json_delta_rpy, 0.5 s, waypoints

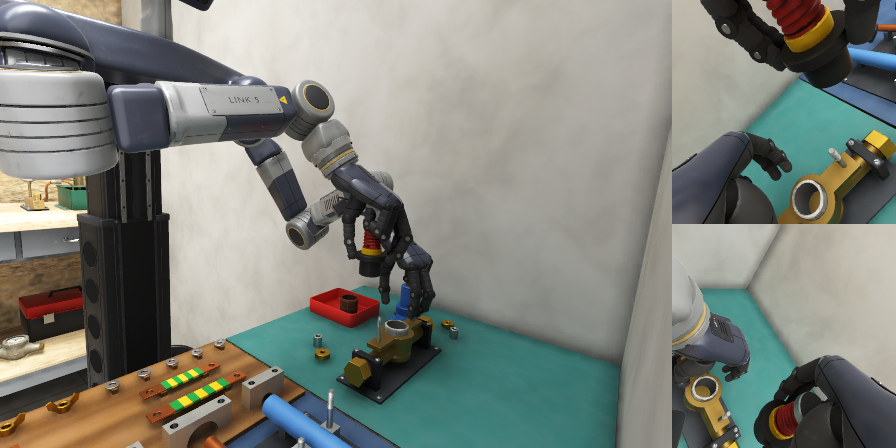R 529 41 224, 0 0 -100, 94 35 0, 42, tips 15 16 124, 23 72 126, 6 73 125, -10 43 56, -22 42 51. L 540 147 110, 0 -1 -100, -94 33 0, 53, tips 15 -12 125, 24 -81 126, 6 -80 125, -10 -40 59, -22 -40 53. Base. Camera 757 -442 353, -52 84 -16, 84 53 5

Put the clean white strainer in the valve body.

{"right": {"position": {"x": 2.2, "y": 17.8, "z": -18.0}, "rotation": {"roll": 0.0, "pitch": 0.0, "yaw": -1.9}, "grip": 0.28, "thumb": {"thumb_x": 1.9, "thumb_y": 22.1, "thumb_z": -4.1}, "index": {"index_x": -2.1, "index_y": -11.2, "index_z": -2.5}, "middle": {"middle_x": -0.1, "middle_y": -10.0, "middle_z": -3.0}, "ring": {"ring_x": -0.1, "ring_y": 0.3, "ring_z": -0.1}, "little": {"little_x": 0.4, "little_y": 0.0, "little_z": 0.0}}, "left": {"position": {"x": -27.0, "y": 101.0, "z": 24.9}, "rotation": {"roll": 0.0, "pitch": 0.1, "yaw": 0.0}, "grip": 0.55, "thumb": {"thumb_x": 0.0, "thumb_y": -1.0, "thumb_z": 0.0}, "index": {"index_x": -1.0, "index_y": 0.2, "index_z": 0.0}, "middle": {"middle_x": -0.1, "middle_y": 0.0, "middle_z": -0.1}, "ring": {"ring_x": 0.0, "ring_y": 0.3, "ring_z": 6.4}, "little": {"little_x": 0.6, "little_y": 0.6, "little_z": 6.1}}, "base": {"forward": -0.1, "left": 0.0, "turn_left": 0.0}}
